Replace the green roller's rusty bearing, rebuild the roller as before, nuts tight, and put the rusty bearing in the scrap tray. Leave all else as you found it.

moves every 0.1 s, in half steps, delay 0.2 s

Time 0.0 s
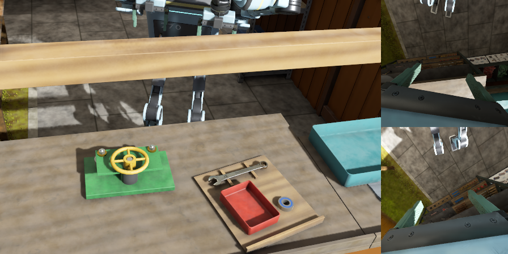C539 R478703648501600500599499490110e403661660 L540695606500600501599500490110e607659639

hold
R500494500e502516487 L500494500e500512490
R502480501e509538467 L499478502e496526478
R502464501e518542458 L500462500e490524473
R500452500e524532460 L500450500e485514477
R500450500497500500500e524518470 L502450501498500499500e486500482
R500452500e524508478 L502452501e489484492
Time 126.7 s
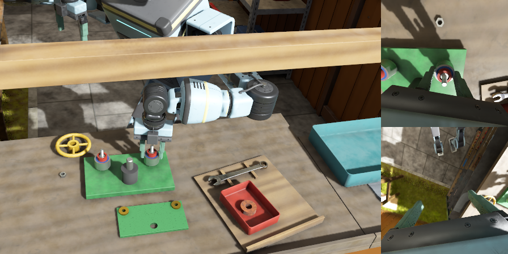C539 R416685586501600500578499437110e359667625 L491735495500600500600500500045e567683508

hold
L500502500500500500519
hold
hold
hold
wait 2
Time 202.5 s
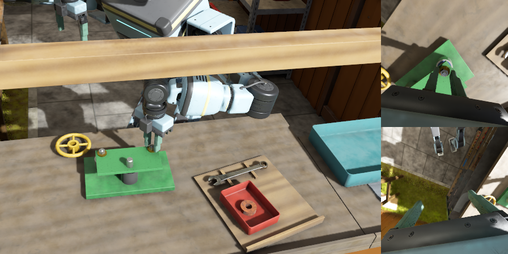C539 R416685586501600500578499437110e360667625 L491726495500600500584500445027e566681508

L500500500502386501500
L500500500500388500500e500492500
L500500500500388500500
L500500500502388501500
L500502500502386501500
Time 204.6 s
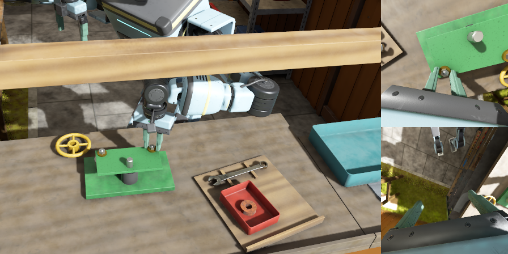C539 R416685586501600500578499437110e359667625 L491726495500600500404500528027e567680508

hold
L500500500500526500500
L500500500500572500500
L502500501498604499500
L502500501498614499500
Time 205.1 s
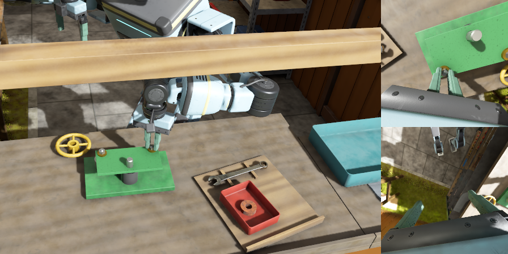C539 R416685586501600500578499437110e359667625 L491726495500600500406500534016e567680508

L502500501498616499500
L502500501498616499500e500496500
L503500500498614499500
L503500500500616497500
L501500498500616497500
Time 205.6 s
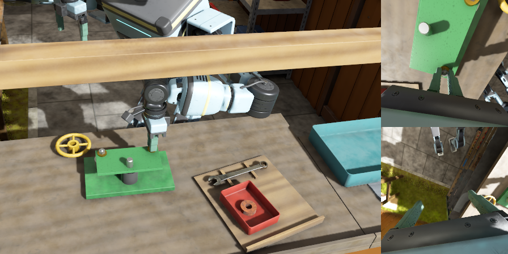C539 R416685586501600500578499437110e359667625 L491726495500600500480500598016e567680508

L501500498498616499500e500496500
L501500498498618499500
L501500498498616499500
L501500498498614499500
L501500498498616499500
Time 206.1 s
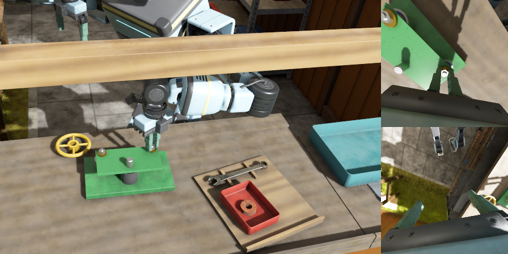C539 R416685586501600500578499437110e360667625 L491726495500600500577500564016e567680508

L501500498498618499500e500498500
L501500498498616499500
L501500498498592499500
L501500498498546499500
hold
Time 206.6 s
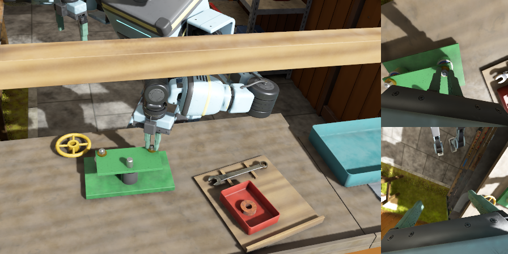C539 R416685586501600500578499437110e359667625 L491726495500600500593500464016e567681508

hold
L502500501500502500510
hold
L500500500
hold
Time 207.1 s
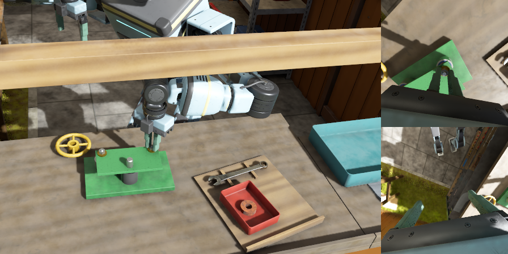C539 R416685586501600500578499437110e359667625 L491726495500600500584500446023e567681508

hold
hold
L507470500500492500509
L518446498500480500500
L540454496500454500500
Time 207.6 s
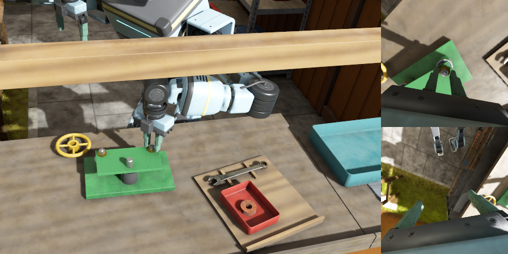C539 R416685586501600500578499437110e359667625 L491726495500600500584500446027e567681508

L561484494502430501500
L580510491502408501500
L590528488502396501500
L594536489500390500500
L593536491500392500500
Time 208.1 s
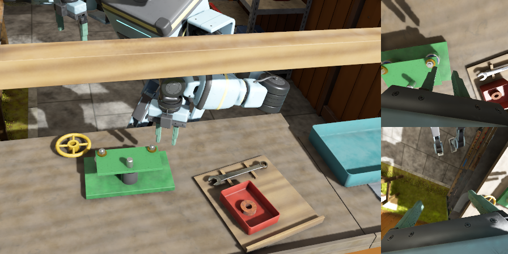C539 R416685586501600500578499437110e359667625 L504719494500600500600500493036e577679514

L594532489502390501500
L597528489502390501500
L597524489500392500500e552498562
L597520489500392500500e543502560
L594518489500394500500e536502556
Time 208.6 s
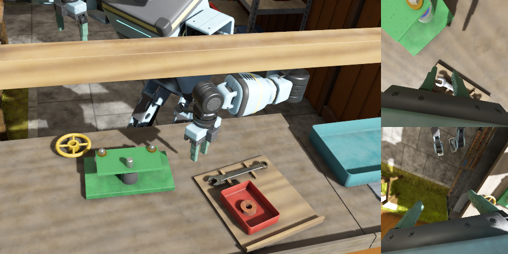C539 R416685586501600500578499437110e359667625 L529728490500600500557500582036e595679531

L591518489502398501500
L573514494500418500500
L552512496501442498500
L527504497500470500500
L508502499500490500500
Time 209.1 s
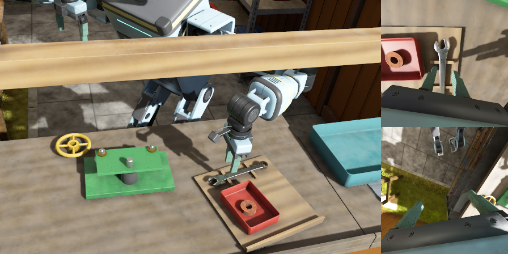C539 R416685586501600500578499437110e359667625 L554733488500600500469500595036e605679545

hold
L498500499
hold
hold
L498520503
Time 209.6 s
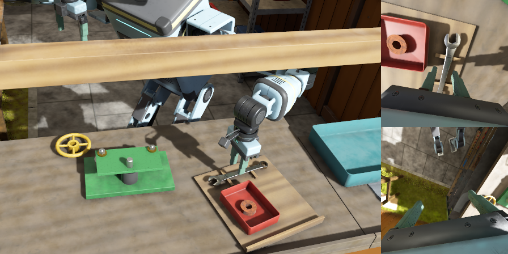C539 R416685586501600500578499437110e359667625 L557733487500600500456500590036e605679547

L495540506500498500500
L496546505
L496538502
L497522500
hold
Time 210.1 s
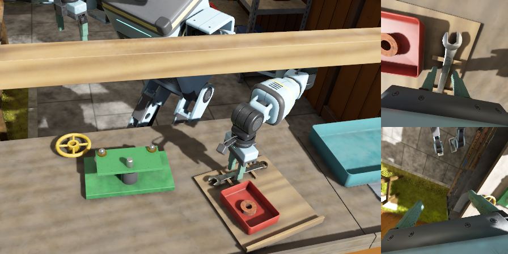C539 R416685586501600500578499437110e359667625 L556741488500600500455500589036e605678547

hold
hold
L500500500500500500464
hold
hold
hold
